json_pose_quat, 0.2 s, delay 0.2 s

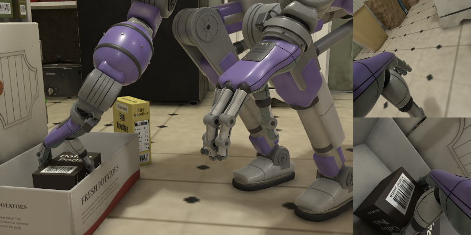R 466 -260 88, -20 -19 -96, 72 -70 -1, 96, tips 14 -13 122, 21 108 123, 4 102 126, -12 102 122. L 380 220 254, 0 0 -100, -100 0 0, 96, tips 15 12 123, 21 -106 124, 4 -106 125, -13 -107 122. Camera 764 622 413, -55 -81 -22, -82 57 -2
{"right": {"position": [0.466, -0.260, 0.088], "rotation": [0.051, 0.912, 0.386, -0.129], "gripper": 0.096, "thumb": [0.014, -0.013, 0.122], "index": [0.021, 0.108, 0.123], "middle": [0.004, 0.102, 0.126], "ring": [-0.012, 0.102, 0.122]}, "left": {"position": [0.380, 0.220, 0.254], "rotation": [0.001, -0.707, 0.707, 0.000], "gripper": 0.096, "thumb": [0.015, 0.012, 0.123], "index": [0.021, -0.106, 0.124], "middle": [0.004, -0.106, 0.125], "ring": [-0.013, -0.107, 0.122]}}

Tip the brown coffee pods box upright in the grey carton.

{"right": {"position": [0.466, -0.259, 0.080], "rotation": [0.051, 0.924, 0.357, -0.130], "gripper": 0.088, "thumb": [0.014, 0.007, 0.127], "index": [0.021, 0.096, 0.126], "middle": [0.004, 0.094, 0.127], "ring": [-0.012, 0.098, 0.123]}}
